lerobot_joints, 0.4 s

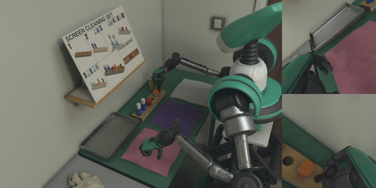R joints 29 27 -19 100 21 -80 23, 565 -221 87, 0 0 -100, 100 -1 0, 11, tips 15 34 125, 23 58 125, 6 62 126, -10 42 56, -22 42 51. L joints -41 44 30 143 39 -65 22, 327 329 86, -1 -1 -100, -100 0 1, 47, tips 15 -16 124, 24 -77 125, 7 -78 125, -10 -40 66, -22 -39 60. Torso joints 282. Base. Camera -90 1070 1029, 43 -70 -57, -87 -49 -5
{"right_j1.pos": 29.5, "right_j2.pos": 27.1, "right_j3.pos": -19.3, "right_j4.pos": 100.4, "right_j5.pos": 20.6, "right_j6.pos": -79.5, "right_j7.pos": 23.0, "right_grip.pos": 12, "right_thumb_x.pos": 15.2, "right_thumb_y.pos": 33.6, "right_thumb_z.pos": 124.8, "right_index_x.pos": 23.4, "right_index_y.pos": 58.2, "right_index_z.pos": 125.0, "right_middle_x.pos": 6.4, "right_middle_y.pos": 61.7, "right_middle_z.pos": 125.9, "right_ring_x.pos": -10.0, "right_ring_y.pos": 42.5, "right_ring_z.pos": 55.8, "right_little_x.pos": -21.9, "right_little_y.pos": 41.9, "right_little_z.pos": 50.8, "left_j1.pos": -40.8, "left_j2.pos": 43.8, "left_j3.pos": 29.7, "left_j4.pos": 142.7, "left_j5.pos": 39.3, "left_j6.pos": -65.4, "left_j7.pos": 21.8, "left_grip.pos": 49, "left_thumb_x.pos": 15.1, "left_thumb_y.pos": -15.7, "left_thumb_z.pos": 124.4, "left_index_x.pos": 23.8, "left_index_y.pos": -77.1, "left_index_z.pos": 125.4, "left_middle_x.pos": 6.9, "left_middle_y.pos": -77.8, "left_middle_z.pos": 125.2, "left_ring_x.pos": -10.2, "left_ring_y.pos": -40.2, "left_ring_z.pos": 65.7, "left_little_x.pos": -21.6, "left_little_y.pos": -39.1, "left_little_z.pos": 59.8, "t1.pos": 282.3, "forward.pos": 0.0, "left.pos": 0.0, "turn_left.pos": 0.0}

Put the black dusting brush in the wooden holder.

{"right_j1.pos": 29.5, "right_j2.pos": 26.9, "right_j3.pos": -19.4, "right_j4.pos": 100.3, "right_j5.pos": 20.5, "right_j6.pos": -79.4, "right_j7.pos": 23.1, "right_grip.pos": 0, "right_thumb_x.pos": 15.0, "right_thumb_y.pos": 50.7, "right_thumb_z.pos": 118.8, "right_index_x.pos": 22.4, "right_index_y.pos": 52.1, "right_index_z.pos": 123.1, "right_middle_x.pos": 6.1, "right_middle_y.pos": 52.4, "right_middle_z.pos": 122.1, "right_ring_x.pos": -10.1, "right_ring_y.pos": 42.6, "right_ring_z.pos": 55.6, "right_little_x.pos": -21.4, "right_little_y.pos": 41.5, "right_little_z.pos": 51.1, "left_j1.pos": -40.8, "left_j2.pos": 43.8, "left_j3.pos": 29.7, "left_j4.pos": 142.7, "left_j5.pos": 39.3, "left_j6.pos": -65.4, "left_j7.pos": 21.8, "left_grip.pos": 49, "left_thumb_x.pos": 15.2, "left_thumb_y.pos": -15.8, "left_thumb_z.pos": 124.4, "left_index_x.pos": 23.8, "left_index_y.pos": -77.8, "left_index_z.pos": 125.3, "left_middle_x.pos": 6.9, "left_middle_y.pos": -77.9, "left_middle_z.pos": 125.2, "left_ring_x.pos": -10.2, "left_ring_y.pos": -40.1, "left_ring_z.pos": 65.3, "left_little_x.pos": -21.7, "left_little_y.pos": -39.4, "left_little_z.pos": 59.2, "t1.pos": 282.3, "forward.pos": 0.1, "left.pos": 0.0, "turn_left.pos": 0.0}
